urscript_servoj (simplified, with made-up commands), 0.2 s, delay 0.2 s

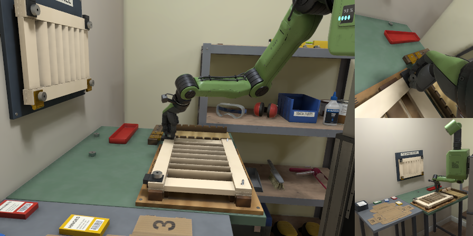R joints -2 37 96 -93 88, 388 -480 62, -3 -1 -100, 5 -100 0, 15, tips 11 29 123, 24 59 125, 4 60 124, -10 43 56. Torso joints 829. Base. Camera 745 459 364, -37 -90 -23, -93 37 4
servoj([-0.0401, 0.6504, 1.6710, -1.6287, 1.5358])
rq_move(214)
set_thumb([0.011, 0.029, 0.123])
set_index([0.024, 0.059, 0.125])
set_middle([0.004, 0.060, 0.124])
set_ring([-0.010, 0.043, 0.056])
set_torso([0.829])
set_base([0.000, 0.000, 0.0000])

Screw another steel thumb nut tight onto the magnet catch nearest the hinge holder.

servoj([0.0132, 0.6226, 1.6177, -1.7235, 1.7560])
rq_move(254)
set_thumb([0.022, 0.063, 0.109])
set_index([0.020, 0.042, 0.118])
set_middle([0.005, 0.044, 0.117])
set_base([0.000, 0.000, -0.0001])
